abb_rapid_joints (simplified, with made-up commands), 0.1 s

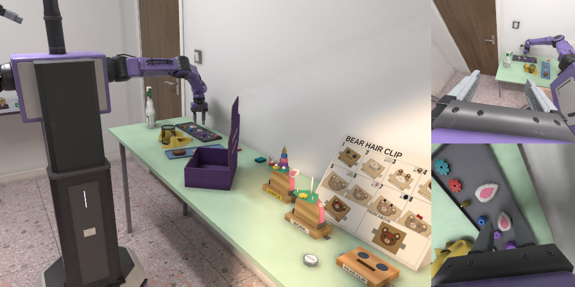R joints 76 96 70 63 89 72 -41, 281 -742 55, 0 1 -100, -29 -96 -1, 40. L joints 136 59 86 98 130 78 -61, 437 110 637, 17 -87 -47, -98 -12 -15, 94. Torso joints 763. Base. Camera -1505 166 647, 82 -47 -34, -49 -87 0
T_ROB_R: MoveAbsJ [76.2,95.9,69.6,62.8,89.1,71.7,-41.4], v10, fine, tool0;
T_ROB_R: g_MoveTo 39.9;
T_ROB_L: MoveAbsJ [135.7,59.1,86.5,98.5,129.6,77.6,-60.9], v10, fine, tool0;
T_ROB_L: g_MoveTo 94.0;
Set_torso [762.6];
Set_base [0.0,0.0,0.0];

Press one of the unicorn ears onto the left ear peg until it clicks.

T_ROB_R: MoveAbsJ [75.8,95.2,68.4,62.2,90.8,70.1,-41.3], v50, fine, tool0;
